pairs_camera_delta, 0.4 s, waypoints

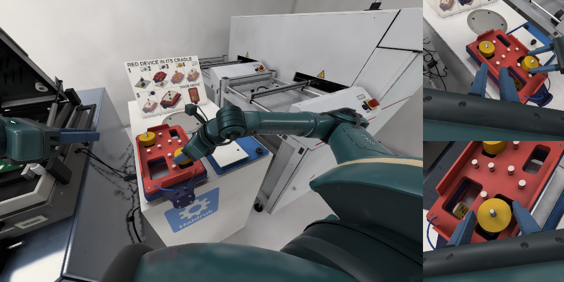R -93 36 459, -65 38 66, 36 -60 71, 63. L -288 -14 331, 34 -8 94, 92 25 -31, 20. Base. Head -27 40. Camera 431, 0 -76 -65

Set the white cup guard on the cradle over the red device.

R: position x=+30 y=-39 z=-23 rotation rx=+0.0 ry=+1.6 rz=+1.3 | L: position x=+0 y=+0 z=+0 | base forward=+0 left=+0 turn_left=+0.0
